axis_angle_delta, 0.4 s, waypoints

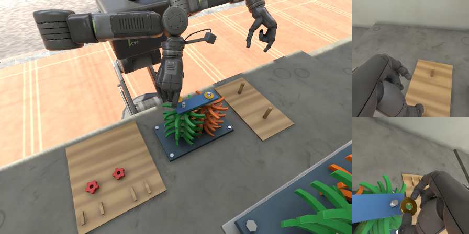R 564 -51 203, 0 1 -100, 82 -58 -1, 16, tips 18 25 107, 17 66 108, 6 45 63, -10 43 56, -22 42 51. L 486 352 234, 29 -41 -87, -81 -58 0, 33, tips 15 -14 124, 15 -80 125, 7 -43 74, -10 -40 66, -21 -39 60. Base. Camera 905 -223 626, -54 26 -80, 46 89 -1

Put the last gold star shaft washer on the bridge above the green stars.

right position: 1.4 1.8 -1.3; rotation: 0.99 -0.10 0.14 2.6; gripper: 0.1; thumb: -0.2 0.9 -0.4; index: 0.2 -1.2 -0.5; middle: 0.0 0.0 0.0; ring: 0.0 0.0 0.0; little: 0.0 0.0 0.0
left position: 0.1 0.0 -0.1; gripper: 3.3; thumb: 0.0 -0.1 0.0; index: 0.0 0.0 0.0; middle: 0.0 0.0 0.0; ring: 0.0 0.0 0.0; little: 0.0 0.0 0.0
base: 0.0 0.0 0.0
